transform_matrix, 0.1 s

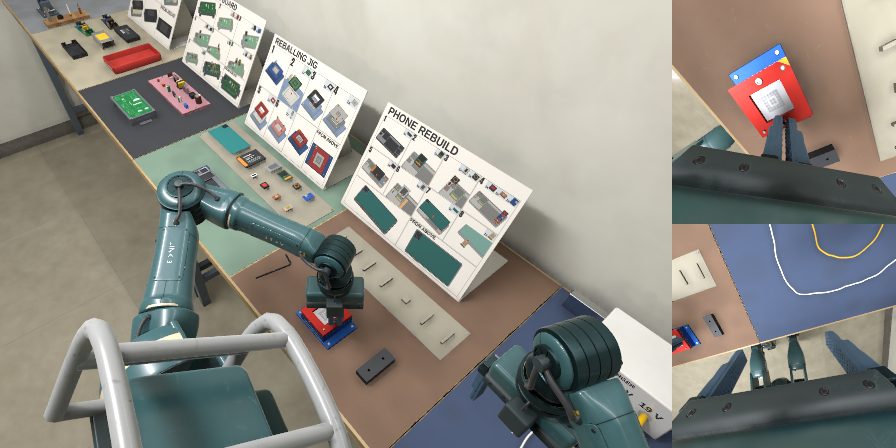R 393 -139 272, 0 0 -100, 0 -100 0, 110. L 381 238 51, 1 -1 -100, 79 -61 1, 6. Base. Camera 74 -171 890, 41 55 -73, 81 -59 1
right matrix: 1.000 0.000 0.000 0.393 0.000 -1.000 0.000 -0.139 0.000 0.000 -1.000 0.272; gripper: 0.110
left matrix: 0.607 0.795 0.011 0.381 0.795 -0.606 -0.008 0.238 0.000 0.013 -1.000 0.051; gripper: 0.006
base: 0.000 0.000 0.000

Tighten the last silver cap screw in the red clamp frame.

left matrix: 0.923 0.385 0.012 0.380 0.385 -0.923 -0.006 0.238 0.009 0.011 -1.000 0.051; gripper: 0.000
